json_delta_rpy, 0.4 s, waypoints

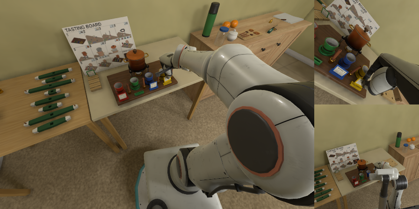R 579 -17 97, 18 -14 -97, 96 22 15, 0, tips 21 56 176, 23 74 178, 9 64 89, -14 61 80, -31 59 72. Base. Camera 12 144 614, 57 -10 -82, -17 -99 0

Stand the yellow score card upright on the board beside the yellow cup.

{"arm": {"position": {"x": 0.8, "y": 0.9, "z": -3.4}, "rotation": {"roll": 0.6, "pitch": 0.4, "yaw": -0.5}, "thumb": {"thumb_x": 1.2, "thumb_y": 13.6, "thumb_z": -4.6}, "index": {"index_x": 1.9, "index_y": -13.3, "index_z": -5.3}, "middle": {"middle_x": 0.0, "middle_y": -0.7, "middle_z": 0.2}, "ring": {"ring_x": -0.4, "ring_y": -0.2, "ring_z": 0.0}, "little": {"little_x": 0.8, "little_y": -0.2, "little_z": 0.6}}, "base": {"forward": -0.2, "left": 0.1, "turn_left": 0.0}}
